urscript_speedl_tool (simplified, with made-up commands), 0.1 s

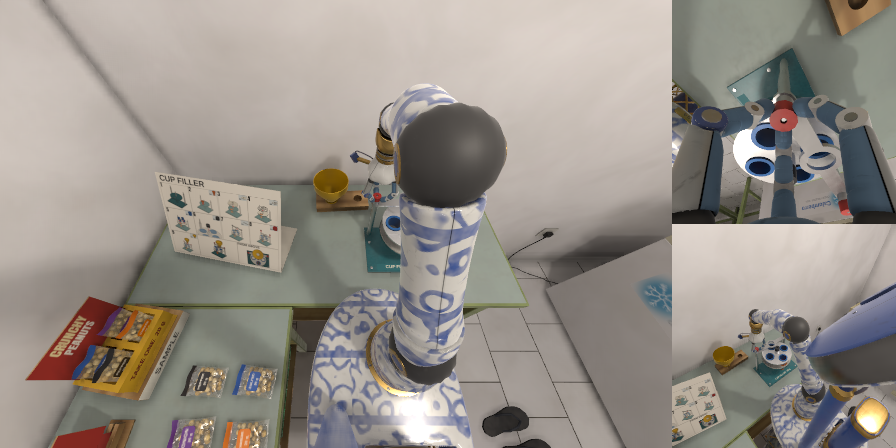R 130 529 471, -1 100 0, 86 1 51, 21, tips 0 -19 145, 17 8 146, -16 9 145. Base. Camera 757, 0 82 57, 100 0 0

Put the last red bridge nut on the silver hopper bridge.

speedl(in_tool([0.000, 0.000, 0.000, 0.00, 0.01, 2.14]), a=5)
rq_move(244)
set_thumb([0.000, 0.000, 0.000])
set_index([0.000, 0.000, 0.000])
set_middle([0.000, 0.000, 0.000])
set_base([0.000, 0.000, 0.00])
